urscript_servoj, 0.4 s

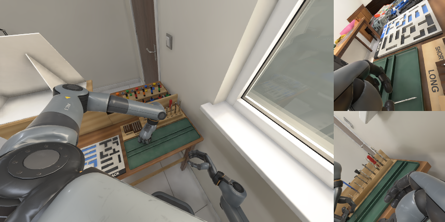R joints -22 29 -31 99 -59 30 155, 363 -19 57, -9 98 -17, 99 6 -16, 30, tips 17 23 123, 26 70 125, 6 70 124, -15 70 121. L joints 58 62 -86 106 99 -90 -141, 395 260 26, -1 -3 -100, 97 -23 -1, 4, tips 17 -32 107, 25 -61 109, 6 -44 75, -13 -40 66. Torso joints 697. Base. Head 20 48. Camera 124 27 666, 63 23 -74, 34 -94 0
servoj([-0.3833, 0.5122, -0.5457, 1.7264, -1.0307, 0.5165, 2.6994]) # right
rq_move(175) # right
set_thumb([0.017, 0.023, 0.123]) # right
set_index([0.026, 0.070, 0.125]) # right
set_middle([0.006, 0.070, 0.124]) # right
set_ring([-0.015, 0.070, 0.121]) # right
servoj([1.0152, 1.0900, -1.5079, 1.8498, 1.7240, -1.5664, -2.4581]) # left
rq_move(244) # left
set_thumb([0.017, -0.032, 0.107]) # left
set_index([0.025, -0.061, 0.109]) # left
set_middle([0.006, -0.044, 0.075]) # left
set_ring([-0.013, -0.040, 0.066]) # left
set_torso([0.697])
set_base([0.000, 0.000, 0.0000])
set_head([0.3522, 0.8384])

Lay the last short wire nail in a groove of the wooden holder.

rq_move(173) # right
set_thumb([0.017, 0.023, 0.124]) # right
set_middle([0.006, 0.070, 0.125]) # right
servoj([0.9937, 1.0523, -1.5218, 1.7642, 1.6956, -1.5604, -2.5113]) # left
set_thumb([0.017, -0.031, 0.107]) # left
set_middle([0.006, -0.044, 0.074]) # left
set_base([0.000, 0.000, -0.0002])
